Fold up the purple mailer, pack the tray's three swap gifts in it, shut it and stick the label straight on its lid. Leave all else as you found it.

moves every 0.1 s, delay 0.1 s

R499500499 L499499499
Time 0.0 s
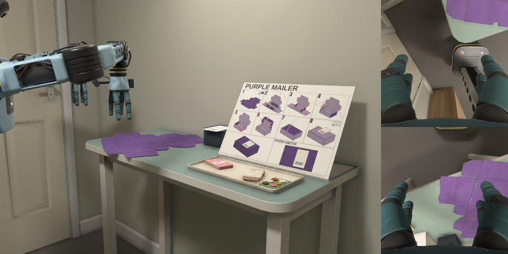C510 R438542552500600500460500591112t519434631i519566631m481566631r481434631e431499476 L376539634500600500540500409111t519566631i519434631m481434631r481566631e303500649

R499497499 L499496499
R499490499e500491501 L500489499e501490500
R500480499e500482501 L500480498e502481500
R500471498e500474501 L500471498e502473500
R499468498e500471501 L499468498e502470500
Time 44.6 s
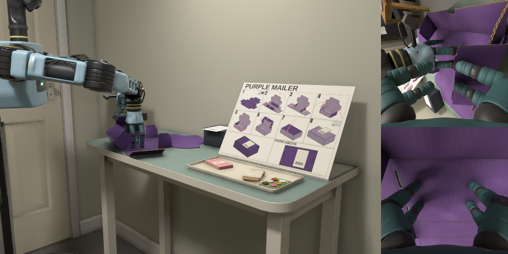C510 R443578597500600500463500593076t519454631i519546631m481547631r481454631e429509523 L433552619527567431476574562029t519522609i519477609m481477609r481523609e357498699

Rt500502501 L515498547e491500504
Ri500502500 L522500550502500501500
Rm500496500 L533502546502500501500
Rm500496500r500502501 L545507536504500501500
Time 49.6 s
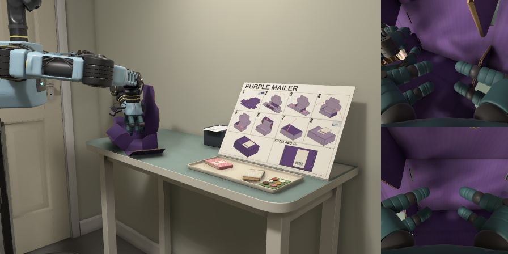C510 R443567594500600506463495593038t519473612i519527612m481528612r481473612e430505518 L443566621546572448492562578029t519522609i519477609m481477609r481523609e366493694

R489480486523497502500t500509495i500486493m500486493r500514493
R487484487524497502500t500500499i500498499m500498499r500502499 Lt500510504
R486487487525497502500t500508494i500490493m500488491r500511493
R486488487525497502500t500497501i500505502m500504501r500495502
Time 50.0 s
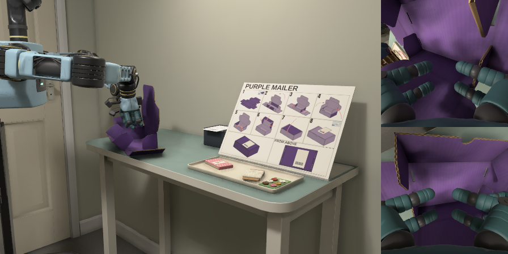C510 R439560590498594533460469586023t519479608i519518607m481519608r481482607e426505497 L443566621546572448492562578029t519523609i519477609m481477609r481523609e366493694

R487489487525497502500m500504501
R487490488525497502500m500507503
R487493487525497502500
R487497486524497501500
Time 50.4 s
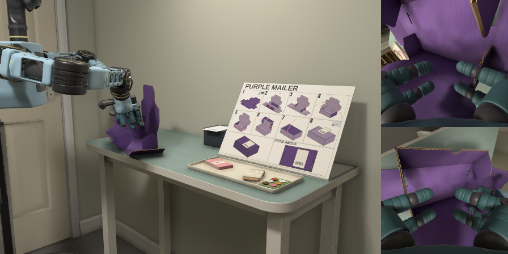C510 R435556587496584554458449575029t519477609i519522609m481522609r481478609e420508485 L443566621546572448492562578030t519523609i519477609m481477609r481523609e366493694

R491506487518498501500i500501500
R494515488
R498515493
hold
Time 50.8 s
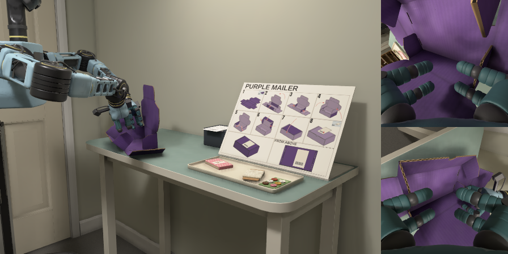C510 R432558583494572569457436563030t519477609i519523609m481523609r481477609e410511473 L443566621546572448492562578030t519524609i519477609m481477609r481523609e366493694

hold
hold
R500501501500500500500
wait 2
Lt500508505
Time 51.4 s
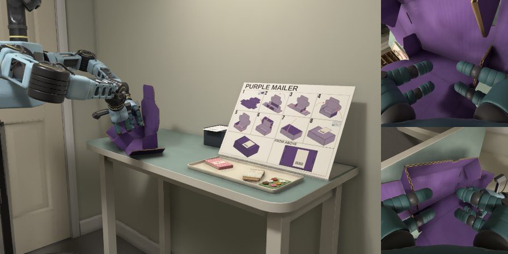C510 R431559582494572569457435563030t519477609i519523609m481523609r481477609e409511473 L443566621546572448492562578030t519523609i519477609m481477609r481523609e366493694

R501500501
R502501501
R505504503
R508507506
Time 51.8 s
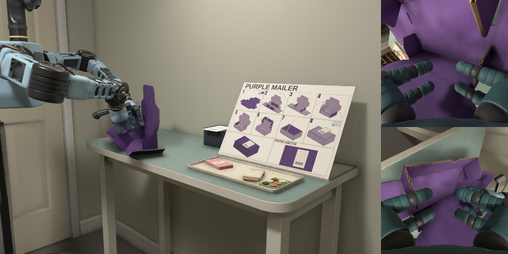C510 R432560582494572569457435563030t519477609i519523609m481523609r481477609e410511473 L443566621546572448492562578030t519523609i519477609m481477609r481523609e366493694

R511507507500500499500
R514504508501500498500
R520501509501500496500 Lt500509504
R524502510502500495500e509501511
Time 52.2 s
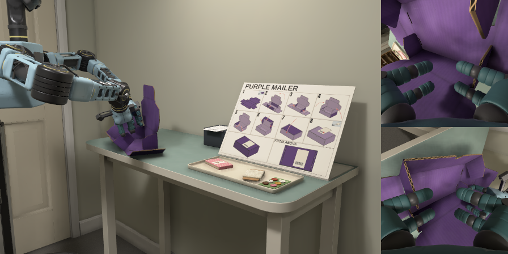C510 R436561584495571570455436562029t519478608i519523609m481523609r481477609e411513476 L443566621546572448492562578030t519523610i519477609m481477609r481523609e366493694

R528505511502500494500
R528508512503500494500
R527511511503500494500 Lt500508503
R524513510503501495500
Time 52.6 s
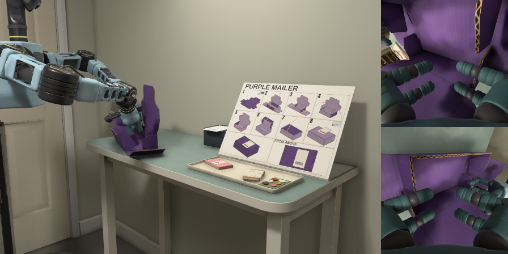C510 R444562588499570571451437561029t519478608i519523609m481523609r481477609e414514480 L443566621546572448492562578030t519523610i519477609m481477609r481523609e366493694

R519513508502501495500t500498502
R515513506t500497502
R510511505500500501500
R507509503498500505500
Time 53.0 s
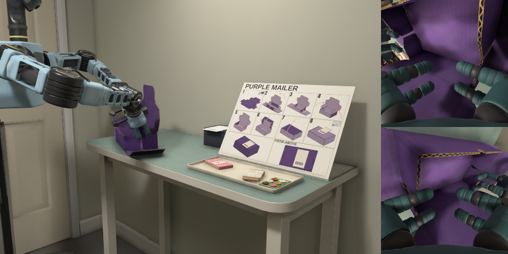C510 R449565590502569572449438560029t519478609i519523609m481523609r481477609e416515482 L443566621546572448492562578030t519523609i519477609m481477609r481523609e366493694

R504507502497500508500t500497502
R502506502497500509500
Rt500496502
hold
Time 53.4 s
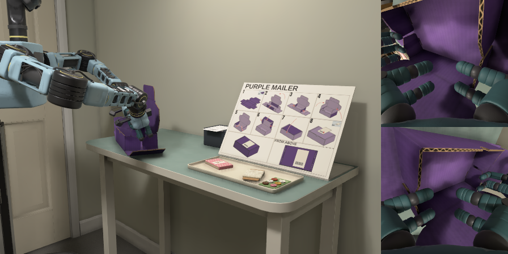C510 R450567590496571570454437562029t519478609i519523609m481523609r481477609e417516485 L443566621546572448492562578030t519523609i519477609m481477609r481523609e366493694

hold
Rt500496502
hold
Rt500496502
Rr500499501 L501505501
Rr500498501 L501499501
L500491501t500508504
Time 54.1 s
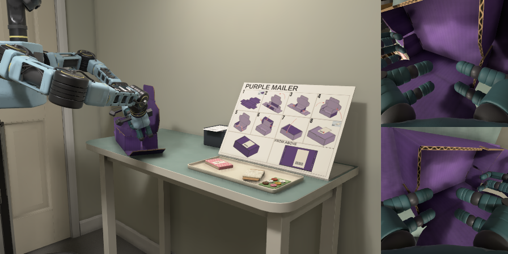C510 R451567590495572569455436563030t518477609i519523609m481523609r481478609e418516486 L443566621546572448492562578030t519523609i519477609m481477609r481523609e366493694

Rt500496503 L498481502
L491474507496501502500t500511504i500495503m500495503r500505503
R498504500t500496502 L479471514493501508500t500504501
Rr500496502 L469473523490501514500t500500499r500504503
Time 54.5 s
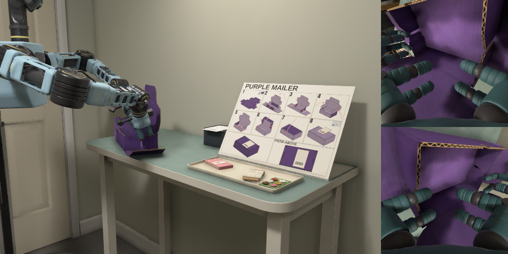C510 R451567590495572569455437563031t518476610i519523609m481523609r481479608e418516485 L442560622546571446492564576039t519530614i519475610m481475610r481525610e363493696

Rt500497501r500496503 L462476529487501519500t500498498
Rr500495503 L459480536487502519500t500504503i500493505m500494505r500506505
Rt500498501 L459485544487502516500i500494505m500494505
L463494552489502511500t500509506i500490507m500490507r500509507
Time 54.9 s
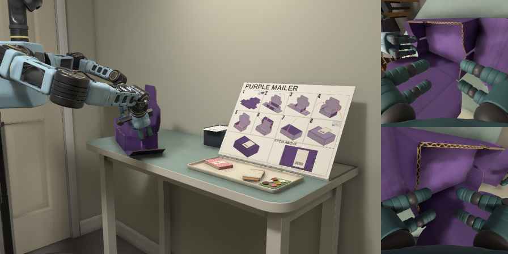C510 R451567590495572569455437563032t518475610i519523609m481523609r481478608e418516485 L431553632533571437480570568044t519531615i519470614m481470614r481530614e350495701

Rr500495504 L468508556492501506500t500506504i500493505m500493505
Rt501499501r500494504 L474521555t500504503
L478532550498501501500
Rt501500500 L491537545500501499500t500502504i500497504m500497504r500503504
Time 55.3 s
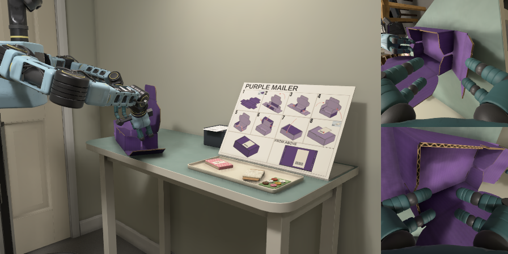C510 R451567590495572569455437563031t519476610i519523609m481523609r481478609e418516485 L420557650528567431476575562060t519538620i519462620m481462620r481538620e333499703

Rr500494503 L509538540501501498500t500502504i500498504m500498504e514504500
L519532531502500497500e524502499
L517520519
Rt499499501r500493503 L509510509r500500501
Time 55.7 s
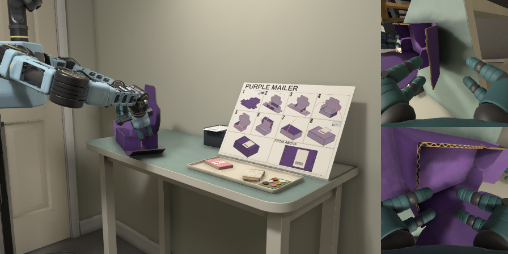C510 R451567590496572569455437563030t520477609i519523609m481523609r481478609e418516485 L423567661529566431478575562064t519540624i519460623m481460623r481540623e337500703

hold
Rr500493504
hold
Rr500493504 L501500500
L500504502502500501500
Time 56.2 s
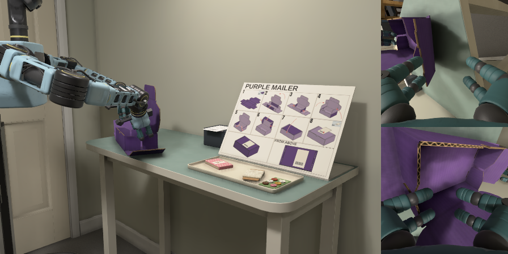C510 R451567590496572569455437563030t519477609i519523609m481523609r481477609e418516485 L424568662529567431478574563064t519540624i519460624m481460623r481540624e338500703

L500508504504500501500t500500501i500500501m500499501r500500501
Rt500498501 L501510498505500501500
L504508491504500499500t500501502i500499502m500499502r500501502
L506500484
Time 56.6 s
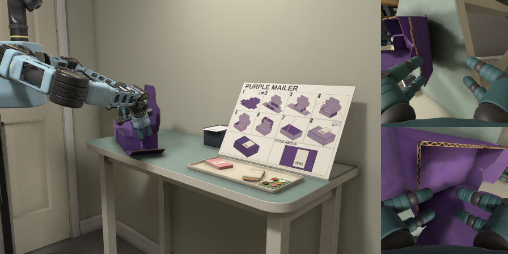C510 R451567590496572569455437563030t519477609i519523609m481523609r481477609e418516485 L424570663529569433477572565064t519540624i519460624m481459624r481540624e339500703

L508492481501500497500m500500502
Rr500493504 L510485476499500495500m500500502
L512482472498501493500
L514481467499501493500
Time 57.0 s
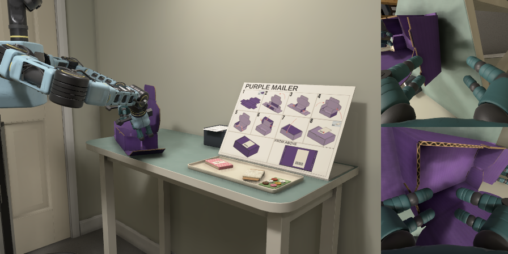C510 R451567590496572569455437563030t519477609i519523609m481523609r481477609e418516485 L427568657531568434480573566066t519541626i519459626m481458626r481541626e340500703

L515482463501501494500m500501501
L516484460502500494500e517493498
L516488459504500495500m500501500
L516491459506499495500m500500499
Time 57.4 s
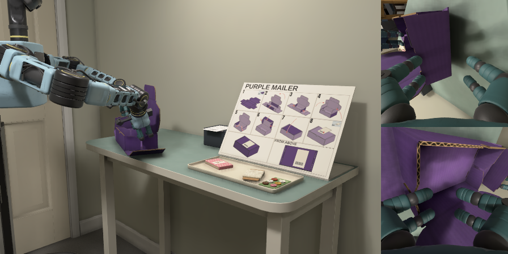C510 R451567590496572569455437563030t519477609i519523609m481523609r481477609e418516485 L431562646536566434486573566067t519541626i519458625m481459627r481541626e344498702

L516496460509499496500i500502500
L514500463512498498500
L513504466515497499500t500496494i500507492m500505492r500494492
L511509470517496499500t500494492
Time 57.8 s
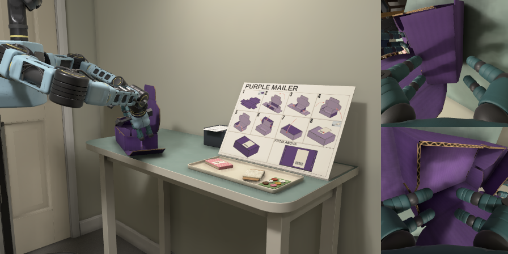C510 R451567590496572569455437563030t519477609i519523609m481523609r481477609e418516485 L436561635538570440487568572067t519541626i519458625m481459626r481541626e351496701

Rt500498501r500492504 L511513473519495498500t500494492i500507492m500506492r500494492e538481482
L508514480520495497500t500494494i500507494m500506494r500494494e533489483
L505514488520494497500t500498501i500507500m500505500r500495500e527496485
L502515494519494497500t500490500i500521495m500516498r500484498e523500487
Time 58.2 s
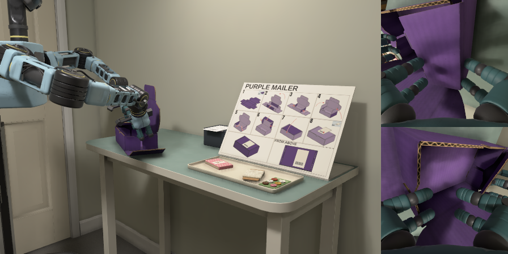C510 R451567590496572569455437563030t519477609i519523609m481523609r481477609e418516485 L439564627542580457484553583055t519534617i519463619m481466618r481535617e363489696

Rr500493504 L501516497518494496500t500483497i500533487m500526492r500474493e521503488
L501516499516495496500t500481493i500536483m500526488r500472489
L501517499513496495500t500486495i500538481m500517492r500476491
L501516499510497494500t500492498i500536483m500505499r500481493
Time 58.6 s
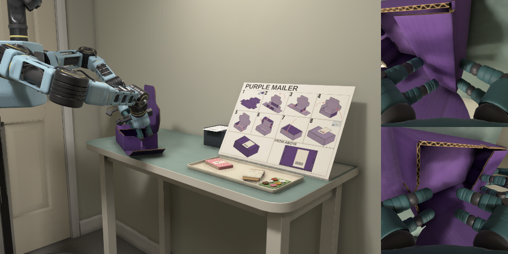C510 R451566590496572569455437563030t519477609i519523609m481523609r481476609e418516486 L440568627547585477480535591046t519525616i519462620m481487612r481526616e370489692

L500514500508498492500t500499500i500517489m500500501r500491496
L498513502506499492500t500504501i500491505m500498501r500503501
R498505500501500502500 L498514503503500491500t500495502i500490501m500506500r500502497
L498515504501502491500t500497501i500489502m500505500r500503498
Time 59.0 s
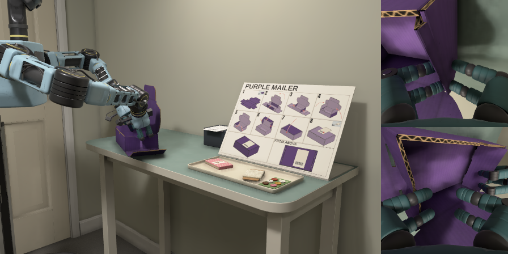C510 R451566590496572569454437563031t519476609i519523609m481523609r481477609e418515486 L441572626554583487480528594015t519518614i519486610m481492610r481515612e373492690

L498512505500503490500t500495501i500495499m500507500
Rt500499501 L498512506499503491500t500500499i500496501m500504499r500502500
L498512507498503492500t500501500i500497502
L497511507497503493500t500502500i500500499m500506496r500500499
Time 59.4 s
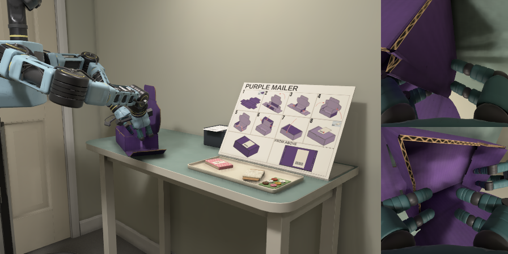C510 R451566590496572569455437563031t519477609i519523609m481523609r481477610e418516486 L440574626563576485487529595023t519516615i519476612m481489613r481518610e370498692

R498505501t500499500r500494503 L496509508496503495500t500494495i500499497m500506496r500494499
L496507509496502497500i500505496m500505496
Rt500499500 L495507509496501498500t500493494i500499500m500508494r500497498
Lt500493495i500506498m500514490r500495496
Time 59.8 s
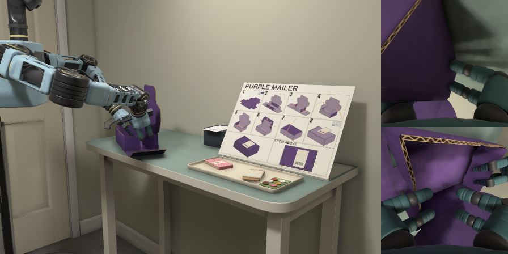C510 R451567590496572569455437563030t519477609i519523609m481523609r481477609e418515486 L440576627567572480492533594021t519512611i519475611m481486613r481514609e366500695

Rt500499501 L497504506t500492494i500511495m500519485r500492493
Li500513494m500520484
Lm500519485
Lt500493496i500508496m500517486r500496497
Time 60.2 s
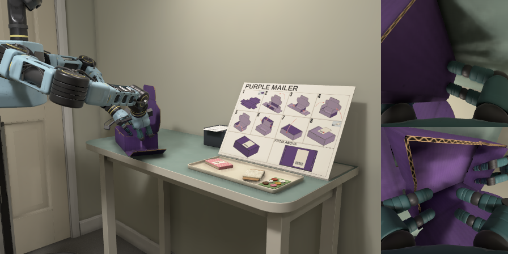C510 R451567590495572569455437563030t518477609i519523609m481523609r481477609e418515486 L440576628567571479493534594017t519511609i519477611m481487613r481511606e365500695

L498504505499500500500t500495498i500505498m500515488r500498499
Rt500498501r500493503 Lt500496498i500504498m500514489r500499499
Lt500497499i500503499m500513490r500500499
Li500502499r500501500
Lt500494498i500508496m500518485r500496498
Rt500498502 L498504505498500499500t500490494i500517490m500524477r500490493
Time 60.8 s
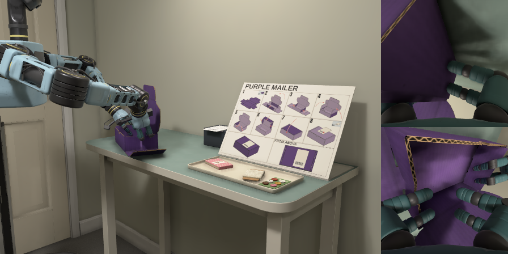C510 R451567590495572569455437563030t518477609i519523609m481523609r481477609e418515486 L440576628567571479493534594018t519511610i519477611m481487613r481511606e365500695

L498506505t500487491i500521486m500526472r500487489
Rr500493504 L498508505499499499500t500488492
L498510505501498500500i500518487
L498511505502497501500t500486488i500517488m500524475r500488490
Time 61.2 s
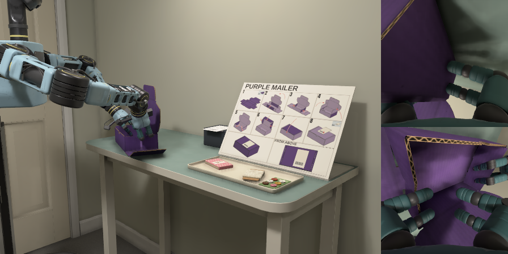C510 R451566590495572569455437563030t518477609i519523609m481523609r481477609e418515486 L440576628567571479493534594014t519511609i519480610m481488613r481510605e365500695

L498512505504496501500
Rr500493503 L498513505504495501500
L498512505504495500500t500488490i500514490m500524476r500489492
Rt500497501 L498512505
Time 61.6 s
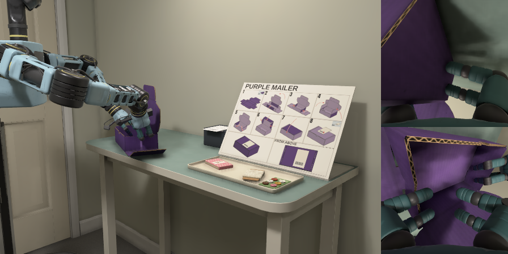C510 R451566590495572569455437563030t518477610i519523609m481523609r481476609e418515486 L440577628565574486488529595008t519509607i519484608m481489612r481508603e368500693

L499511504501498499500t500489492i500511493m500523478r500491494
Rt501497500r500494503 L499511504
Rt501498500
hold
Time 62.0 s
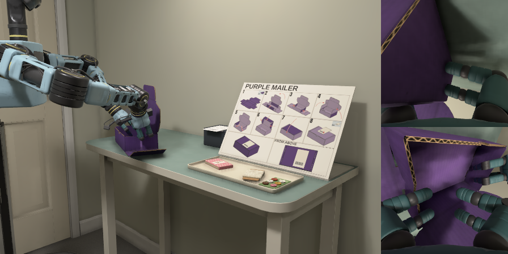C510 R451566590495572569455437563031t519477609i519523609m481523609r481476609e418515486 L439577628564576488486527595005t519508606i519486608m481489611r481508602e369500692

hold
Rr500495503 L499510500499499497500e500508500
L499510496498499497500e501510499
Rt499498502 Le502510498
L499510496499499497500
L499510496500499498500
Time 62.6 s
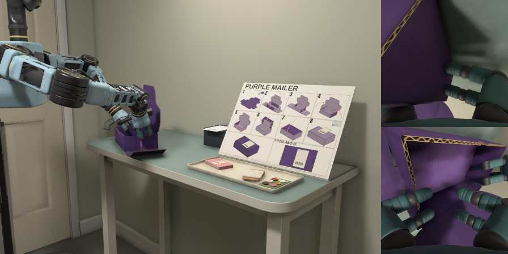C510 R451566591495572569455437563031t519477609i519523609m481523609r481476609e418516486 L439577628565575488486527595005t519508606i519486608m481489611r481508603e370499692

hold
Rr500495503
Rt500499501
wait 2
L499508497498500497500t500494496i500504497m500513490r500495497
Rt500499500r500495502 L499506497496502496500t500499500i500499500m500499500r500499500
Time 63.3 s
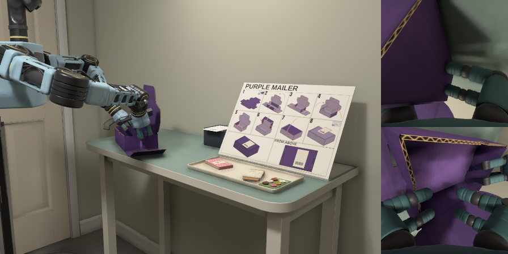C510 R451567591496572569455437563031t518477610i519523609m481523609r481477609e418516486 L439577628565575488486527595005t519508606i519487608m481490611r481508603e370499692

L499504497493504495500t500502500i500498500m500498500r500502500
L499503497492505495500t500502500i500498500m500498500r500502500
L499505498
L499508499
